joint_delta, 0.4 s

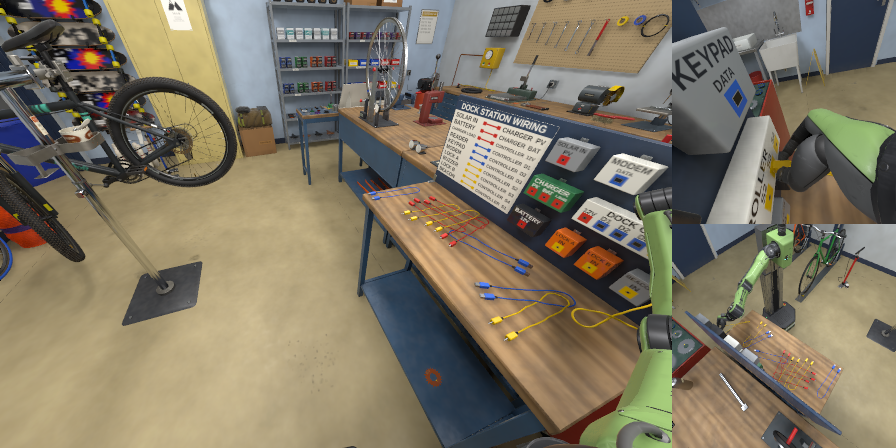R joints 40 68 51 -105 146, 301 -813 219, 14 -68 -72, -98 0 -19, 1, tips 10 36 123, 16 58 125, 7 46 62, -10 43 56. Torso joints 716. Base. Head -8 39. Camera 134 -11 602, 76 -11 -63, -15 -99 0

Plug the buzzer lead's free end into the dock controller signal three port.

R476503525489494505t498496499i500505500m500500500r500500500 B500500500
